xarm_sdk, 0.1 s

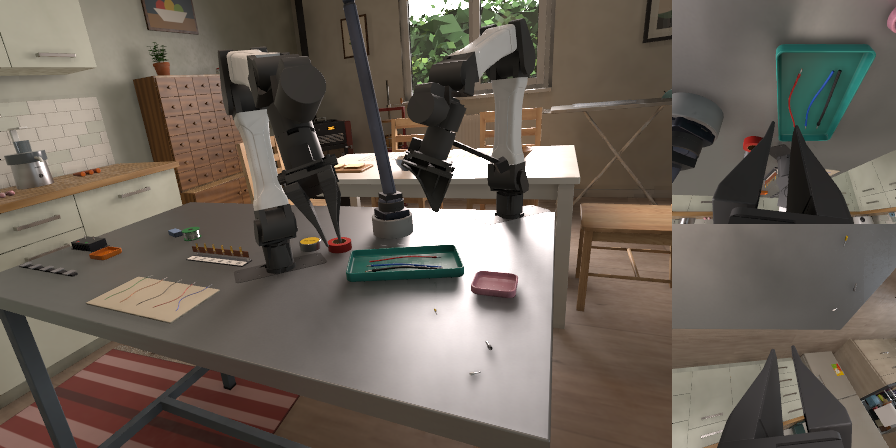R 351 -252 150, 50 7 -86, 23 95 21, 17. L 188 18 109, -14 -37 -92, 81 -57 11, 20. Camera 889 -392 346, -92 25 -30, 30 95 -11
right.set_servo_cartesian([351.2, -252.3, 150.1, 166.1, 27.2, 159.9])
right.set_gripper_position(188)
left.set_servo_cartesian([188.1, 18.2, 109.3, 173.4, 22.3, 52.4])
left.set_gripper_position(226)

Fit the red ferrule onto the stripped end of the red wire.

right.set_servo_cartesian([351.3, -252.3, 150.2, 166.1, 27.3, 159.9])
left.set_servo_cartesian([180.7, 34.7, 115.5, 170.0, 20.6, 52.9])
